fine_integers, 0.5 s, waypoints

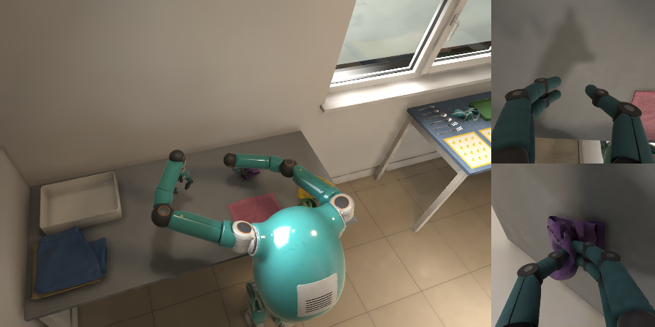R 606 11 51, 28 -52 -81, -18 80 -57, 0, tips 0 -12 145, 12 4 147, -12 4 146. L 501 402 149, 0 0 -100, 1 -100 0, 36, tips 0 27 145, 12 -26 146, -12 -26 147. Base. Camera -546 525 1567, 60 -26 -76, -33 -94 7
60593,1126,5097,-3742,27679,-8524,0,0,-1234,14543,1151,405,14665,-1152,435,14621,50109,40169,14886,-31377,-235,77,3621,0,2727,14545,1151,-2584,14649,-1151,-2623,14661,0,0,0

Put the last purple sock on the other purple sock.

60435,1647,5088,-3814,27823,-8251,0,0,1466,13043,1152,-1595,13565,-1152,-1365,13621,50096,40195,14840,-31372,-351,83,3626,0,2771,14535,1151,-2552,14653,-1151,-2612,14667,0,-7,1
